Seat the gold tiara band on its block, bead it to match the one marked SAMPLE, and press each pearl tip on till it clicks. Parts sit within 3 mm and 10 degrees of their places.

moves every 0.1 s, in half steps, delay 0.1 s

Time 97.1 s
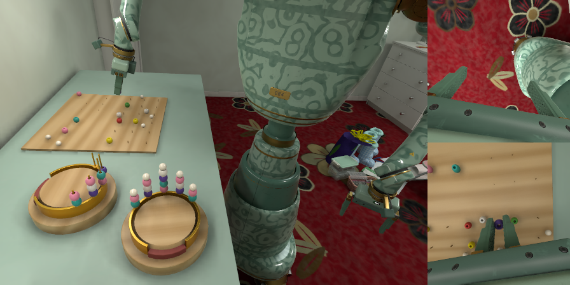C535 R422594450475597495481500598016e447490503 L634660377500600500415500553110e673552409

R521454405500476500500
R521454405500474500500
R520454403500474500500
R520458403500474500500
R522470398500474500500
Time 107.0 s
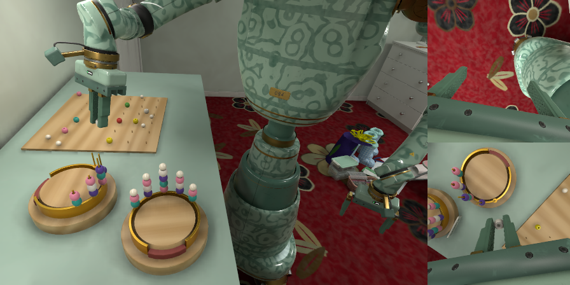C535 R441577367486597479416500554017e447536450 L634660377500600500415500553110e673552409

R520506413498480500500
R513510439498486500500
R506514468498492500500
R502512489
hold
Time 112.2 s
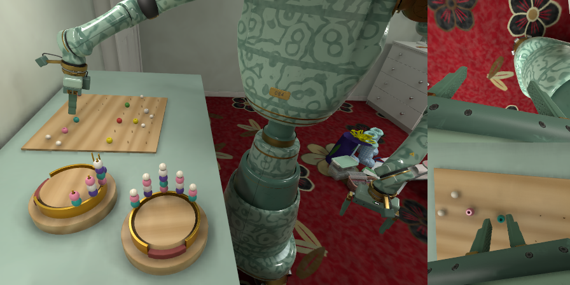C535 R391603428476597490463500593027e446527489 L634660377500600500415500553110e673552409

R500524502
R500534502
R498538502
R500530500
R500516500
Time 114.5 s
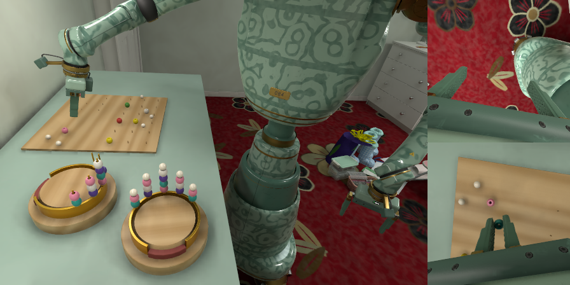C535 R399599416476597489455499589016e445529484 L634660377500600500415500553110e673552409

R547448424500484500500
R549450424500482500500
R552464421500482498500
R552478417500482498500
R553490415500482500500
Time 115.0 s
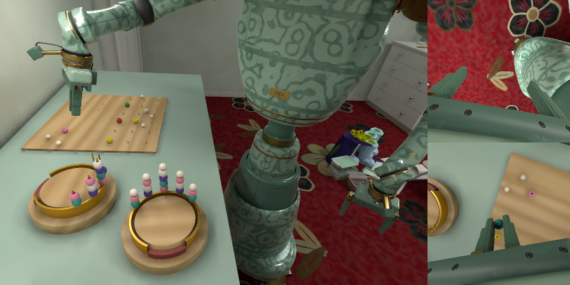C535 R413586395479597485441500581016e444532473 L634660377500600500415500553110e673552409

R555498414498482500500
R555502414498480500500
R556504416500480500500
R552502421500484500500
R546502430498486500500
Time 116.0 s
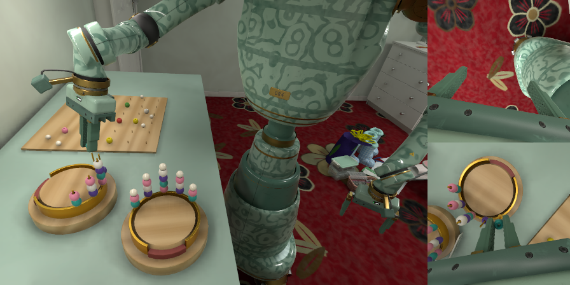C535 R436587360484597480422500562016e452540443 L634660377500600500415500553110e673552409

hold
R500506502
R500514502
R502520500
R502524500
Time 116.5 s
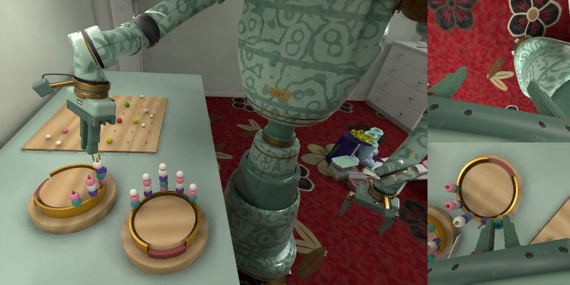C535 R436589360484597480422500562016e452540443 L634660377500600500415500553110e673552409

R500536500
R500544500
R500538502
R500522500
R500510500
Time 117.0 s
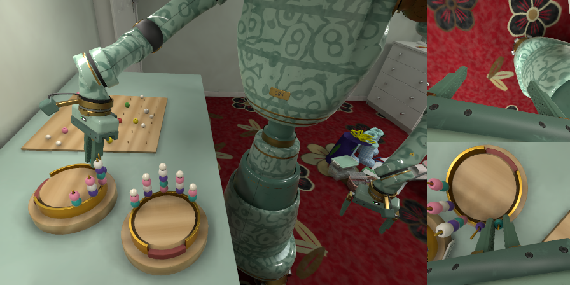C535 R436599360484597480422500562016e454544443 L634660377500600500415500553110e673552409

hold
hold
hold
R500498502500500500510
R500498502500500500508
R500500500
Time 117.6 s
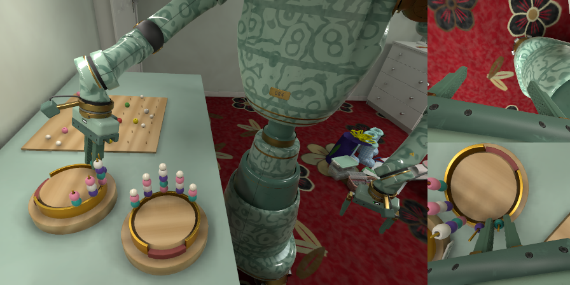C535 R436600360484597480422500562026e455544443 L634660377500600500415500553110e673552409

hold
R500492500
R500478500
R498460502500500500503
R494442509500502500500
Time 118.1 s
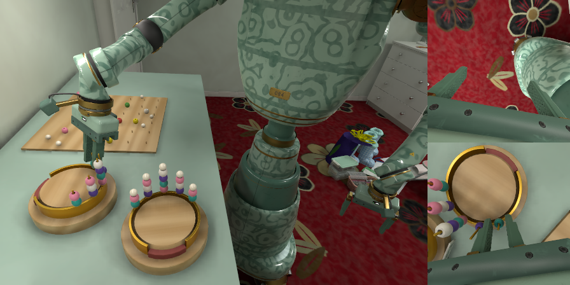C535 R436597360484597480422500562024e454543443 L634660377500600500415500553110e673552409

R477446527500506500500
R451472554500510500500
R434494573500514500500
R431500578500516500500
R433504578500516500500
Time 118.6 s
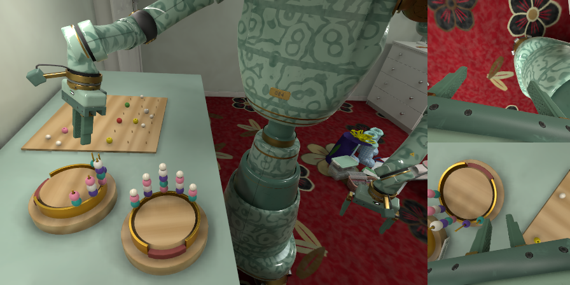C535 R426588371482596481426500568027e448539453 L634660377500600500415500553110e673552409

R433510578500514500500
R433518578500514500500
R433524578500516500500
R435530575500516500500
R436536573500514500500
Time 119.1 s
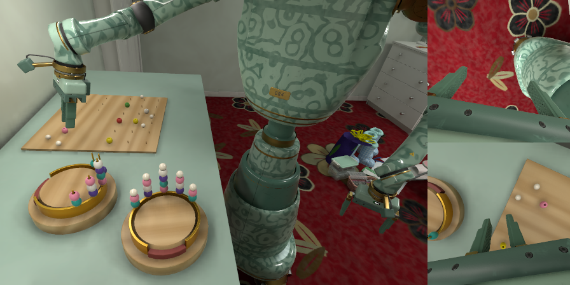C535 R407592392480596483437500578027e445535468 L634660377500600500415500553110e673552409

R440538568500512500500
R443538566500512500500
R459534550500510502500
R477528529500506502500
R492520510
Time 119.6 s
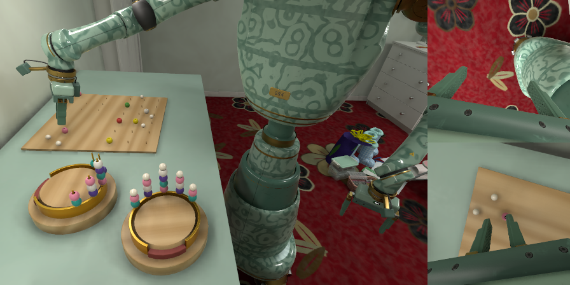C535 R391602409478597486446500584027e446534474 L634660377500600500415500553110e673552409

R498508502
hold
hold
hold
R500508500
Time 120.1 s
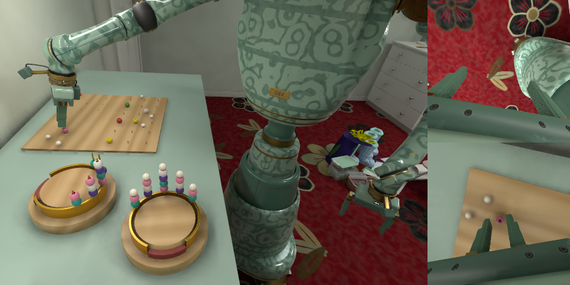C535 R390605411478597486447500585027e446535474 L634660377500600500415500553110e673552409

R498518500
R498528502
R500530500
R502524500
R500514500
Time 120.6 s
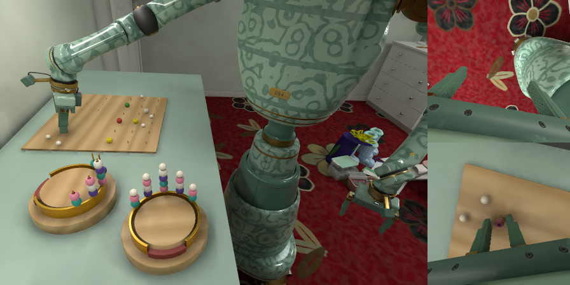C535 R390611411478597486447500585027e447538472 L634660377500600500415500553110e673552409

hold
hold
R500498502500500500473
hold
R500500500
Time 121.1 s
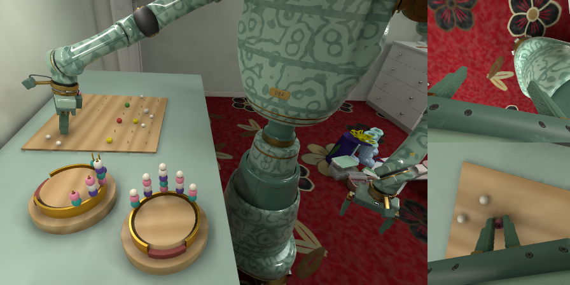C535 R390612411478597486447500585016e448538471 L634660377500600500415500553110e673552409

hold
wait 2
R502486500
R504472497
R515460483500496500500
R528452466502492500500
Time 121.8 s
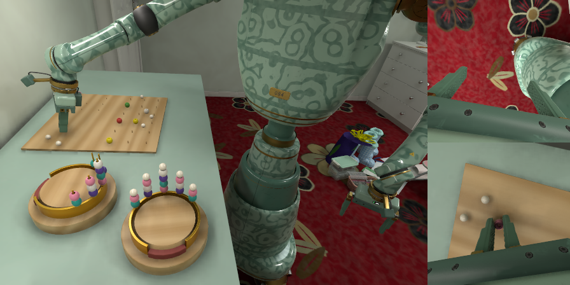C535 R390609410478596486447500585016e447537472 L634660377500600500415500553110e673552409

R542444451502488500500
R552440441500486498500
R555442437500486498500
R557442434500484498500
R557442434500484500500
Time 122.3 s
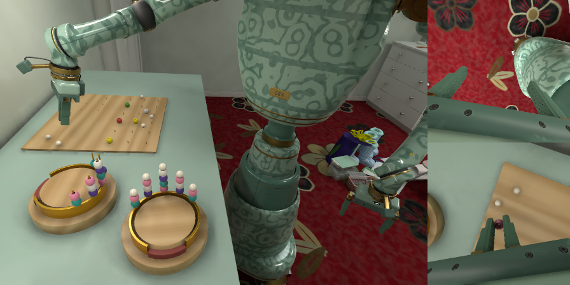C535 R402594397479597484438500579016e445534471 L634660377500600500415500553110e673552409

R559448434500484500500
R562470429500482498500
R567492424500482498500
R567502422500482500500
R567502424500480500500
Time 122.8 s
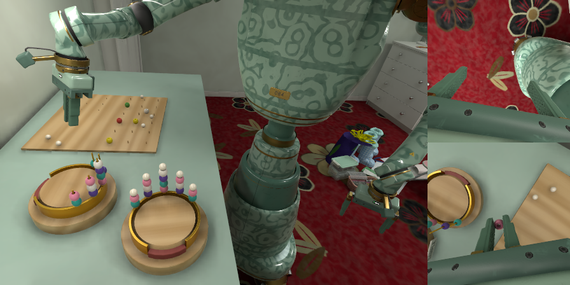C535 R419584379483597481426500568016e446535459 L634660377500600500415500553110e673552409

R564502429500482500500
R556504439500486500500
R537508458500490500500
R520512478498494500500
R508508490
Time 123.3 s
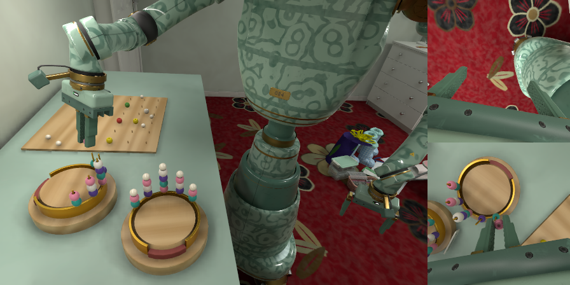C535 R435585361485597479417499556016e451539445 L634660377500600500415500553110e673552409

hold
hold
R500500502
R500502502
R500506502
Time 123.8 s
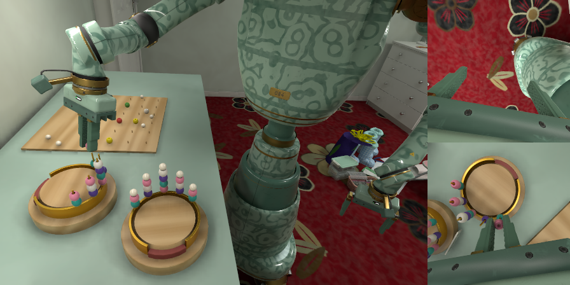C535 R436587360485597478417500555016e451540444 L634660377500600500415500553110e673552409

R500512500
R500516500
R500516500
R500522502
R500528502
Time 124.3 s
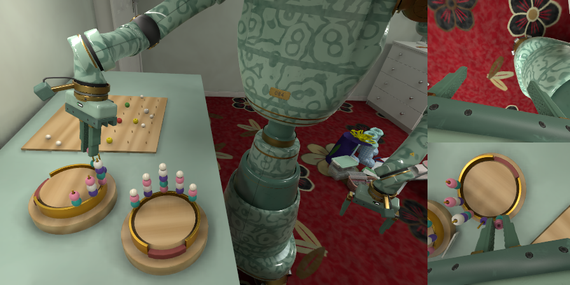C535 R436591360486597478417500555016e452541444 L634660377500600500415500553110e673552409

R500526500
R500516500
R500506500
hold
hold
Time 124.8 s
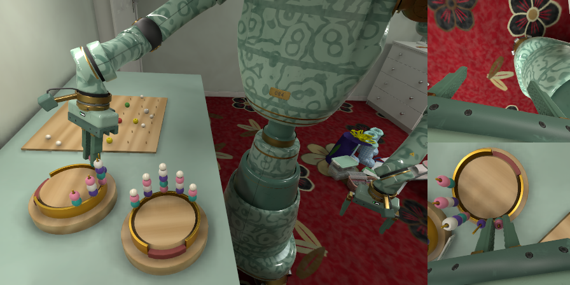C535 R436596360485597478417500555016e453543444 L634660377500600500415500553110e673552409

R500500502500500500510
R500500502500500500508
hold
hold
R500496500
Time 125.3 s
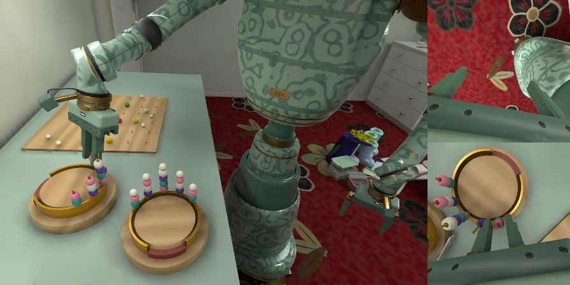C535 R436596360485596478417500555024e453543444 L634660377500600500415500553110e673552409

R500484500
R501472504
R504466532500504500500
R506468566500508500503
R509480592500512500500
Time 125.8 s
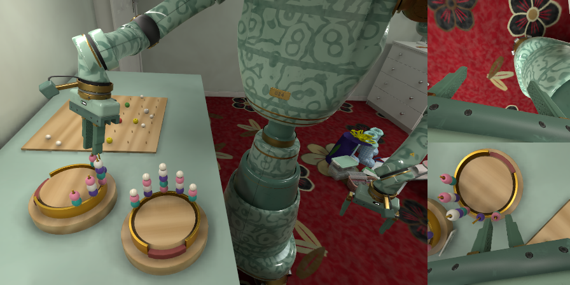C535 R437590365485596478418500557024e451541447 L634660377500600500415500553110e673552409

R510492606502514500500
R510498608502514498500
R512500608502516498500
R512504610502516500500
R510506610502514500500
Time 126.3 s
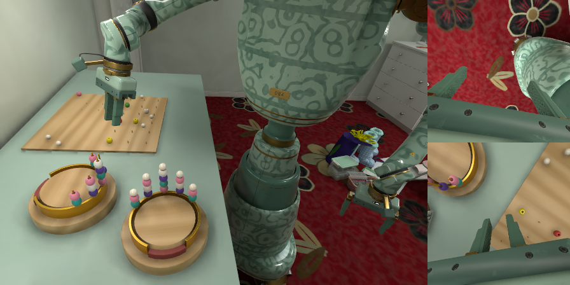C535 R439588394482596481426500568027e446535474 L634660377500600500415500553110e673552409

R510512608500514498500
R510518608500516498500
R512522608502514500500
R512524606502514500500
R510526606502514500500
